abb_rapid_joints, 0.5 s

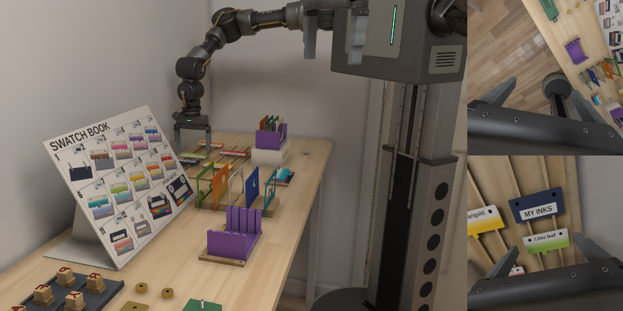R joints 85 51 -124 81 -52 2 -102, 500 -473 51, -1 0 -100, 70 -71 -1, 110. L joints 135 32 -133 89 -75 37 137, 551 350 440, 0 0 -100, 0 -100 0, 110. Torso joints 855. Base. Camera 1027 947 494, -42 -86 -30, -90 44 0
T_ROB_R: MoveAbsJ [84.8,50.8,-124.0,81.3,-52.3,2.5,-102.3], vmax, fine, tool0;
T_ROB_R: g_MoveTo 109.6;
T_ROB_L: MoveAbsJ [134.8,32.3,-133.3,89.3,-75.2,36.8,137.5], vmax, fine, tool0;
T_ROB_L: g_MoveTo 110.0;
Set_torso [854.8];
Set_base [0.0,0.0,0.0];

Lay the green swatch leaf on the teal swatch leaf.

T_ROB_R: MoveAbsJ [83.3,50.2,-124.0,80.0,-50.8,2.0,-102.7], vmax, fine, tool0;
T_ROB_L: MoveAbsJ [134.8,32.2,-133.3,89.3,-75.2,36.9,137.5], vmax, fine, tool0;
